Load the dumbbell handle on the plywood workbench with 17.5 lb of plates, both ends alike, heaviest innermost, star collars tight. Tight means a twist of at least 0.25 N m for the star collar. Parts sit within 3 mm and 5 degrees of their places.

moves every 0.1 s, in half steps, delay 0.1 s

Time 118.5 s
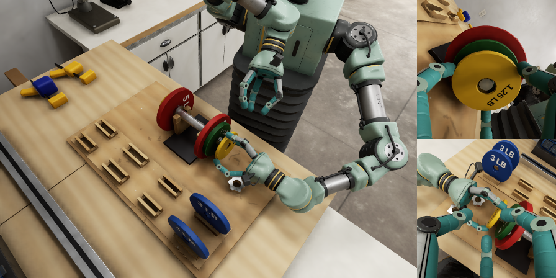C554 R535629376471565430415516550046t500469647i527516647m473516647e492557427 L519659362425500566500400500093t500555646i547471646m454473646e628650352

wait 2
L499496504
L491496512
L478496523e479498498
L470494531502502501500
L470494531
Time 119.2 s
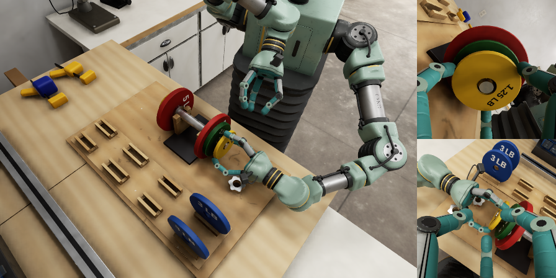C554 R535629376471565430415516550046t500469647i527516647m473516647e492557427 L517659364425500566500400500093t500555646i547471646m454473646e627650352

L480494522
L490496513i461524489m539522488
hold
hold
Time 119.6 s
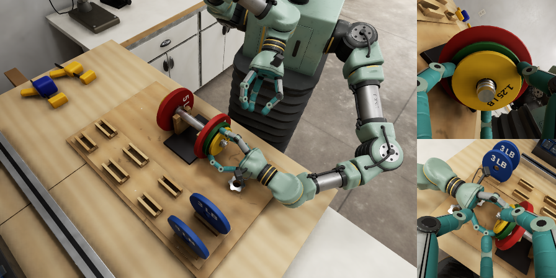C554 R536629376471565430415516550046t500469647i527516647m473516647e492557427 L515659366425499567501400499093t500555646i547471646m454473646e624650352

L494496510t500486499i479512497m521512497
L497498507t500499500i499500500m500501500
L498498506t500502500i501499500m499500500
Lt500503500i502499500m498499500
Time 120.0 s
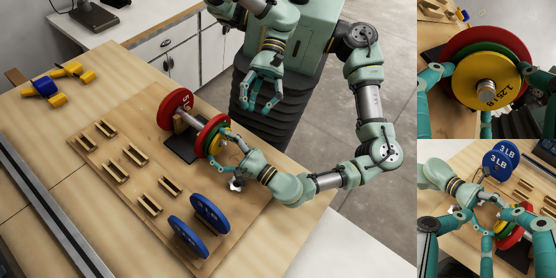C554 R535629376471565430415516550046t500469647i527516647m473516647e492557427 L514659366426499567500400499096t500556646i548470646m452471646e624650352

Lt500504500i503499500m498499500
Lt500507500i507498501m493497501
L503498503t500507500i508498501m491497501
L510500496
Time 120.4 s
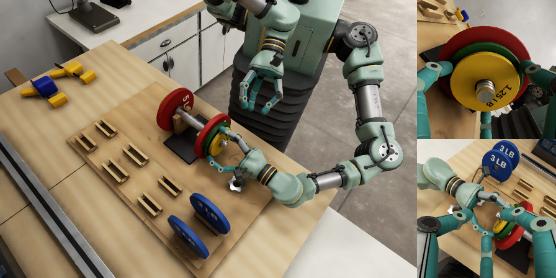C554 R535629376471565430415516550046t500469647i527516647m473516647e492557427 L514659367426499567501400499106t500561646i553468646m448469646e624650352

L518500488t500486500i491507500m509506500
L519500484t500483500i491506500m510506500
L515498489t500486500i491506500m510506500
L509498495t500496500i490505500m509505500
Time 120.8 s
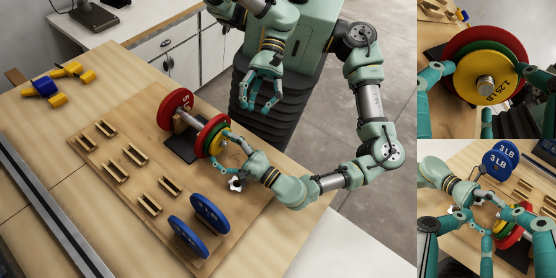C554 R535629376471565430415516550046t500469647i527516647m473516647e492557427 L517659364426499567501400499091t500550647i548472647m452473647e626650352

Lt500501500i496502500m504502500
Lt500500501i496502500m504502500
Lt500504500i496502500m504502500
Lt500496499i487508498m513508498
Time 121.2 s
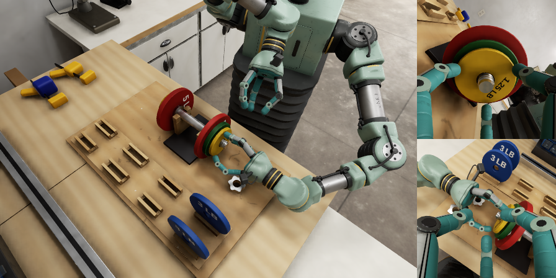C554 R535629376471565430415516550046t500469647i527516647m473516647e492557427 L518659363425499567501400499082t500549647i543475647m458475647e626650352

L498498506t500497500i498502500m502501500
L492498510t500488499i489507498m511507498
L488498514t500499500i505497500m495497500
L484496517i504497500m496498500
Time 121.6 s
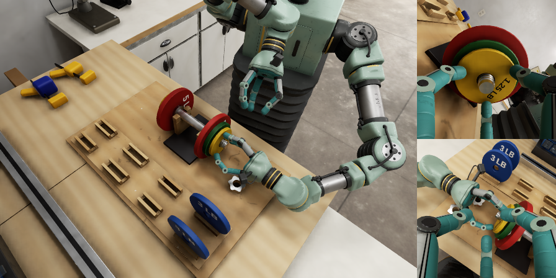C554 R535629376471565430415516550046t500469647i527516647m473516647e492557427 L517659364425499567501400499065t500543646i534481646m466481646e626650352

L487496516m493496501
Li506497501m494496501
L490498513i506497501m494496501
Lm493496501
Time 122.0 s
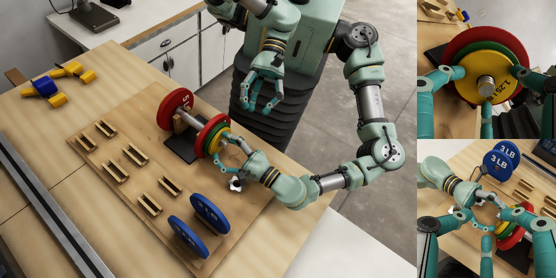C554 R536629376471565430415516550046t500469647i527516647m473516647e492557427 L516659365425499566501400499072t500546646i538478646m463479646e625650352

Li505497501
L492498514500500500500i505497501m493496502
hold
Li506497501
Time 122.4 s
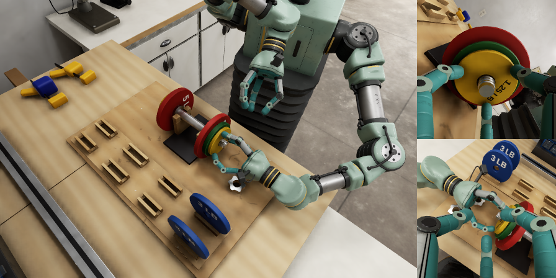C554 R536629376471565430415516550046t500469647i527516647m473516647e491557427 L516659365425500566500400500074t500546646i539477646m461478646e625650352

Li505497501m494496502
hold
L496498509i503499501
L514498493
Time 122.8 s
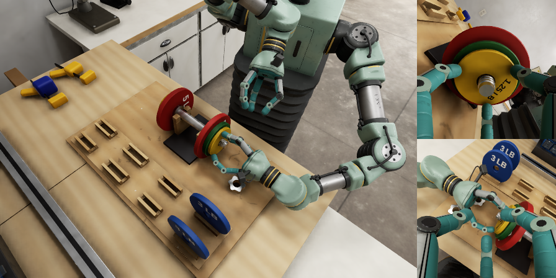C554 R536629376471565430415516550046t500469647i527516647m473516647e491557427 L516659364425500566500400500078t500546646i542476647m459477647e625650352

L535496471498500499500t500495501i498502501m503500501
L554494453491496494500t500495500i496502499m504502499
L563492445484494487500t500495500i492505499m509505499
L554488453470492477500t500497500i495502499m504503499e543426483
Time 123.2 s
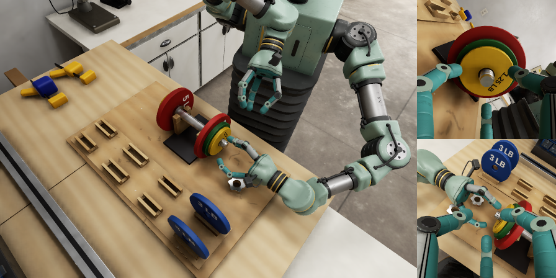C554 R535629377471565430415517550046t500469647i527516647m473516647e491557427 L522659359425503566498400502074t500542647i540477647m460477647e628649351

R502498501 L542484461459492468500i496502500m504503500
L541478452453490462500t500496499i496502499m504502499
R497502501503500499500t500495500i504502500m496502500 L550474440452490459500t500491498i489506498m511506498
R503520486516498493500t500491500i508504500m492504500 L562470426452488459500t500501500i499501500m501500500
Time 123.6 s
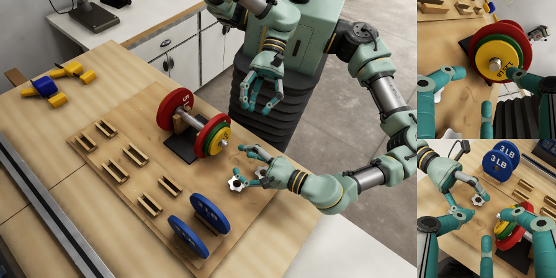C554 R535629376471565430415516550046t500469647i527516647m473516647e492557426 L531658350425532558479405525063t500539646i535480646m465480646e637634349

R515542467533498487500i507504500 L567468419449488460500t500503501
R523564447548496483500m495503500 L570470416449488460500
R528576436556494479500 L569470414451490461500
R530580430558492478500 L568470415452490459500
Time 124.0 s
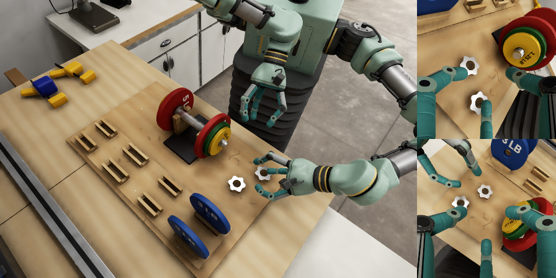C554 R538638370477580445415512552063t500460647i534520647m466519647e489564422 L543654335433564538455425548062t500539647i534481646m466480647e643616348

R529582432559492476500 L568470417452488459500e498414510
R529580434559492476500 L567470419450488458500e497418514
R527580438556494477500 L566470421449488460500e494424515
R527570444551494481500 L565470423451490461500
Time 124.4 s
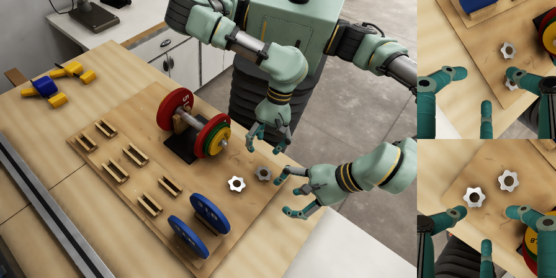C554 R544653358491597477414504551063t500460647i534520647m466520647e490580410 L556650319450586511436455562063t500540647i534480646m466480647e645600351

R522556455541494484500 L561472429451490461500
R513532473523496490500 L546480445451488461500
L529486466453488462500
L512490486461490467500
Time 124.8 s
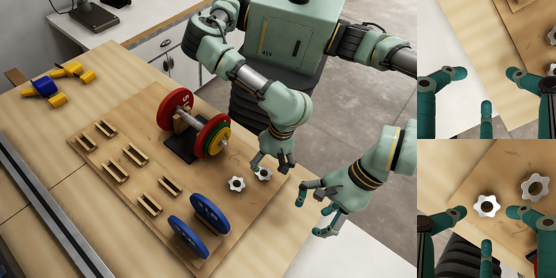C554 R548663351500600501413500549063t500460647i534520647m466520647e499593402 L567647305472594482425490565063t500540647i534480646m466480647e644589353

R496496505 L506490496471494475500
L502494501482496486500
hold
L502500501
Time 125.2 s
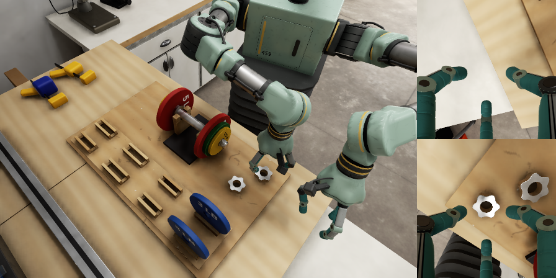C554 R548663351500600500413500549063t500460647i534520647m466520647e499593402 L569645303486593465423512562063t500540647i534480646m466480647e640583355

hold
hold
hold
hold
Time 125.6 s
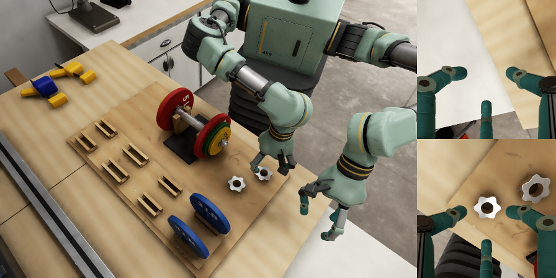C554 R548663351500600500413500549063t500460647i534520647m466520647e500593402 L569646303486593465422512562063t500540647i534480646m466480647e640583355

hold
L498498506
hold
hold
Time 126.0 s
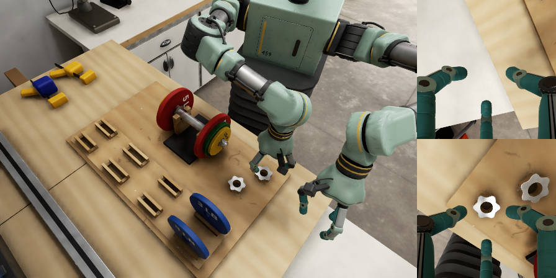C554 R548663351500600500413500549063t500460647i534520647m466520647e499593402 L569646303486593465422512562063t500540647i534480646m466480647e640583355

hold
hold
R499522504
R497546503
R497560503
